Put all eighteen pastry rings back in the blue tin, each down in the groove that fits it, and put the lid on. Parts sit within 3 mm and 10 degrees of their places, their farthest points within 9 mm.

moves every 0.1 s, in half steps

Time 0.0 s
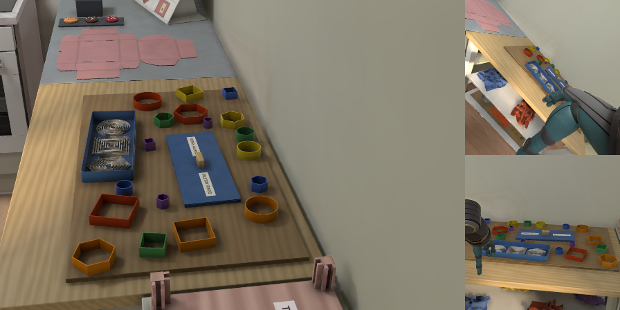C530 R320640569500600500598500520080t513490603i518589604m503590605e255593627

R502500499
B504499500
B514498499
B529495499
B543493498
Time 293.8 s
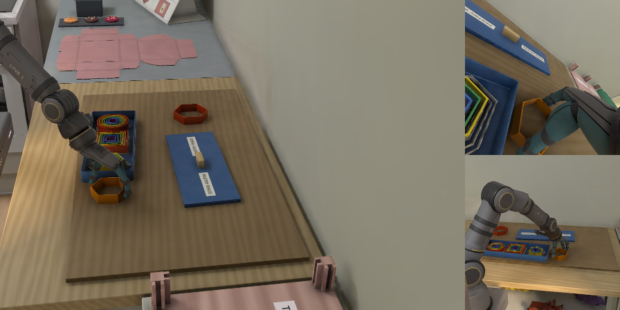C530 R440691541500600500592500461080t513489603i518586605m503590605e355600573

Ri500496500
Rt500504501i500497500m500495500
Ri500505498m500495500
Rm500495500
Rm500495500
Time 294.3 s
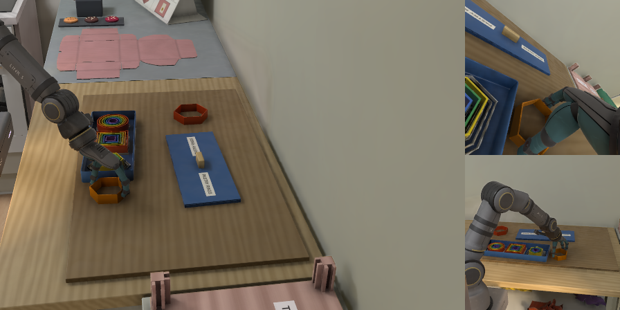C530 R440691541500600500592500461077t513493604i517584606m503582605e355600573

Rm500495500
Rm500495500
Rt500505501i500502499m500499500
Rt500510502i500499500m500499500
Rt500514502i500496501m500498500
Rm500496500
R500492500m500495500
R500482500
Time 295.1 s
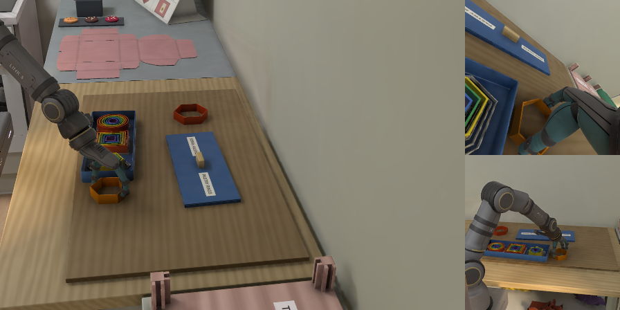C530 R439691541500600500592500461073t513496605i517583606m503580605e355600573

R500464500e481490500
R499446503
R497434520
R490432550
R484442586
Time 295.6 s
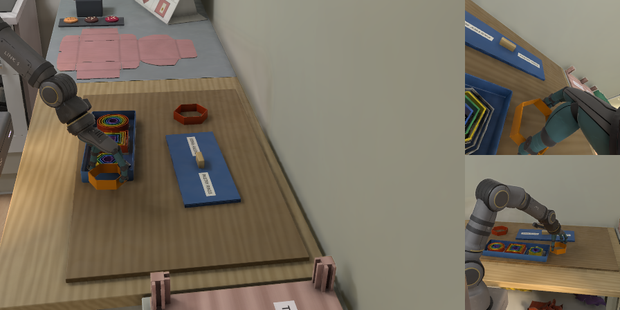C530 R439681543500600500592500461073t513496605i517583606m503580605e350596576

R479462614
R478486623500498500500
R479512616
R483526591
R489534559
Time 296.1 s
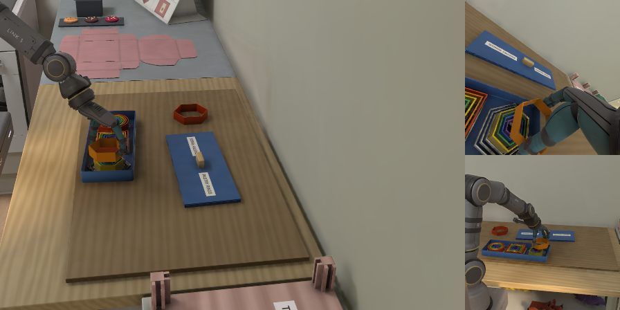C530 R434678566500600500592500461073t513496605i517583606m503580605e343592587

R496530529
hold
R501508504
hold
hold
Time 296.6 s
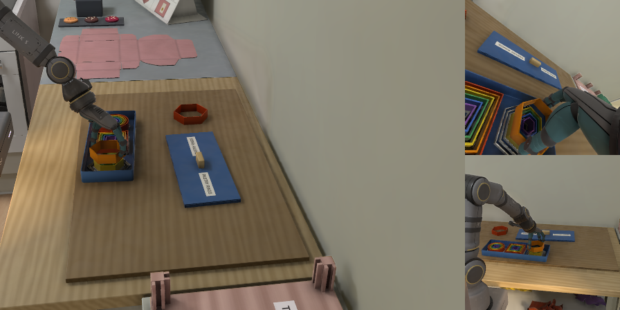C530 R434682570500600500592500461073t513496605i517583606m503580605e344592588

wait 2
R502504499
R502508499501498497500
R502510499
R499512498501498497500
R499512498501500497500
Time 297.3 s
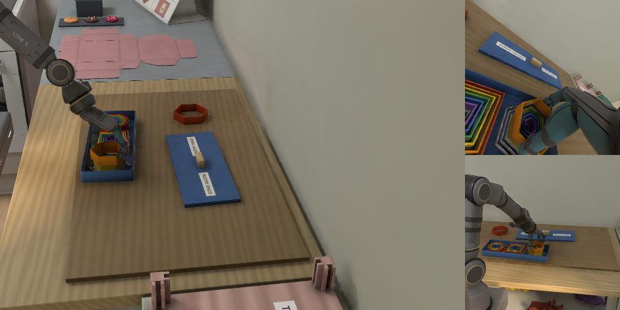C530 R434683570501600500593499462073t513496605i517583606m503580605e344593587

R500514500t499510502
R500514500
R503514501
R502512499
R502512499
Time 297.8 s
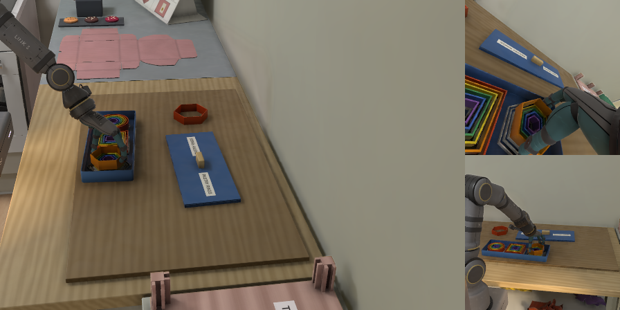C530 R434686570502600501593499462073t512495605i517583606m503580605e346593587

R500512500
R499514498
R499514498
R500514500
R500512500
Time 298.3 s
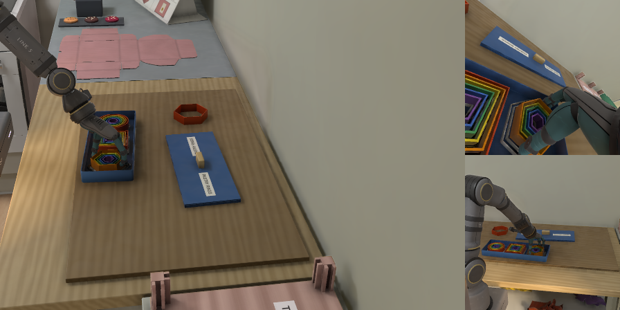C530 R434689570502600501593499462073t512495605i517583606m503580605e348594587

R500512500
R502508499
hold
hold
hold
R502500499
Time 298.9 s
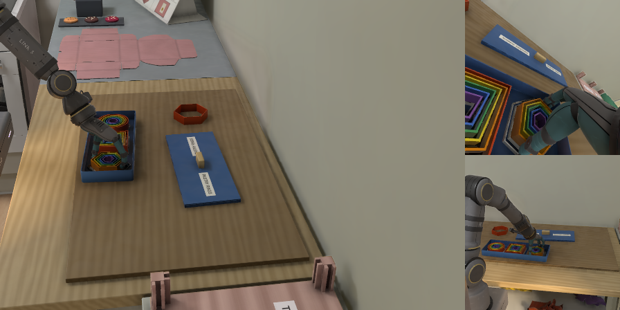C530 R434691570502600501592499462073t512495605i517583606m503580605e349594588

Rt502511502
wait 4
R500500500t501505501i500498500m500497500
R500498500t499500500i500501500m500499500
Rt500499500m500501500
R501496497t500499500i500502499m500502500
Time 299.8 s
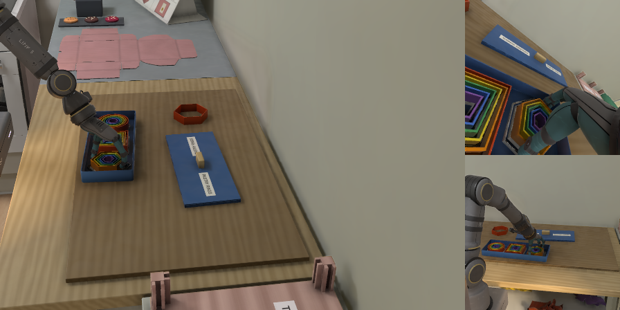C530 R434690570502600501593499462077t512493604i517583606m503581605e348594588

R501496497t500499500i500503499m500503500
R501494497t500498500i500504499m500503500
R500492500t500498499i500505498m500503500
R500486500m500503500
R500476500m500505500
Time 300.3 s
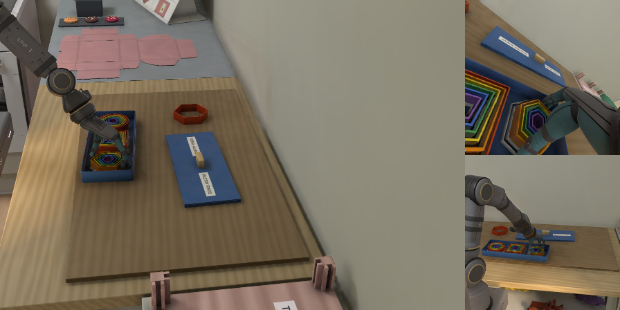C530 R434689570502600501592499462080t512490603i517585606m503585605e348594588

R502468499
R502466499
R502472499
R500482500i501504499
hold
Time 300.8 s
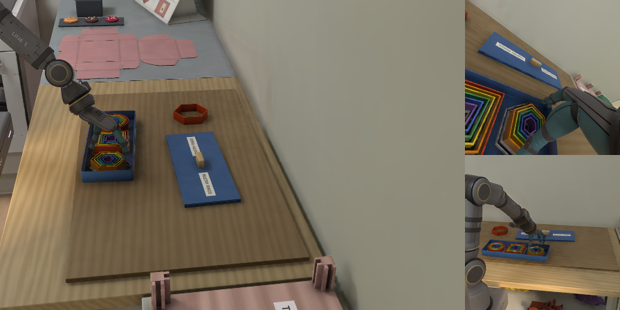C530 R434683570502600501593498462080t512490603i517586605m503589605e344593588

Rt501500500
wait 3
R507500508t500498500i500502499m500502500
R514498521t500493497i500508496m500508497
R527496541t500492496i500507496m500507496
R539494562502498499500t500494497i500507496
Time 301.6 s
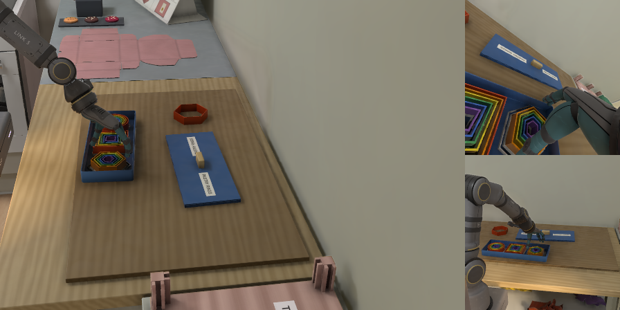C530 R435683572502600501592499462080t513485601i518591603m503594603e345593588

R553492583i500505497
R561490599504498499500i500504497
R568488607506498498500
R570486613508498497500
R570488613508498497500
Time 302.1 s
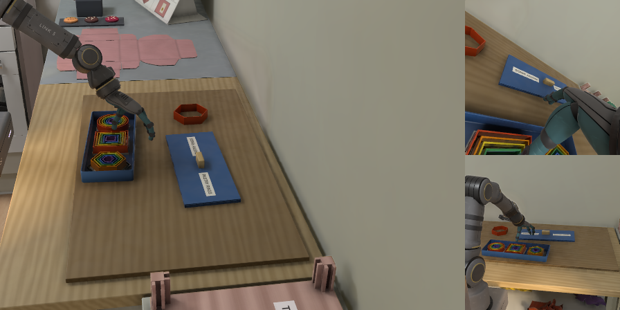C530 R448681592503600504593499463080t513483600i518593603m503596601e353596591

R570488613508496497500
R570488613509496497500
R570488613511496496500
R570490613511496496500
R570492613511496496500
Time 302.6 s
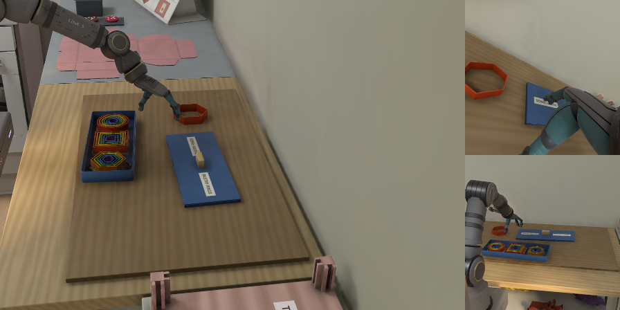C530 R462678616504599510594500465080t513482600i518593603m503596601e365602596

R569494611511496496500
R569498609511496496500
R561504599511496496500
R552512586509496495500
R538518559507498495500
